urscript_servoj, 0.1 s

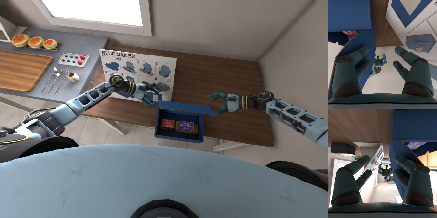R joints 33 65 -69 87 -40 47 -20, 430 -211 930, 13 83 -54, -99 11 -7, 50, tips 19 -33 131, 19 33 131, -19 35 131, -19 -33 131. L joints 22 42 -48 88 -75 51 3, 441 76 930, 6 -85 -53, 100 3 7, 50, tips 19 33 131, 19 -33 131, -19 -35 131, -19 33 131. Torso joints 844. Base. Head 6 66. Camera 113 6 1520, 40 4 -91, 11 -99 0
servoj([0.5820, 1.1266, -1.1995, 1.5114, -0.7048, 0.8286, -0.3424]) # right
rq_move(141) # right
set_thumb([0.019, -0.033, 0.131]) # right
set_index([0.019, 0.033, 0.131]) # right
set_middle([-0.019, 0.035, 0.131]) # right
set_ring([-0.019, -0.033, 0.131]) # right
servoj([0.3826, 0.7332, -0.8342, 1.5350, -1.3026, 0.8988, 0.0532]) # left
rq_move(140) # left
set_thumb([0.019, 0.033, 0.131]) # left
set_index([0.019, -0.033, 0.131]) # left
set_middle([-0.019, -0.035, 0.131]) # left
set_ring([-0.019, 0.033, 0.131]) # left
set_torso([0.844])
set_base([0.000, 0.000, 0.0000])
set_head([0.1062, 1.1502])

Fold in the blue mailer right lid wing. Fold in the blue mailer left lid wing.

servoj([0.5782, 1.0291, -1.1825, 1.4344, -0.6718, 0.9075, -0.4308]) # right
rq_move(162) # right
set_thumb([0.019, -0.029, 0.131]) # right
set_index([0.019, 0.029, 0.131]) # right
set_middle([-0.019, 0.030, 0.131]) # right
set_ring([-0.019, -0.029, 0.131]) # right
servoj([0.4006, 0.6456, -0.8380, 1.4524, -1.2542, 0.9525, -0.0569]) # left
rq_move(162) # left
set_thumb([0.019, 0.028, 0.131]) # left
set_index([0.019, -0.029, 0.131]) # left
set_middle([-0.019, -0.031, 0.131]) # left
set_ring([-0.019, 0.029, 0.131]) # left
set_base([0.000, 0.000, -0.0001])
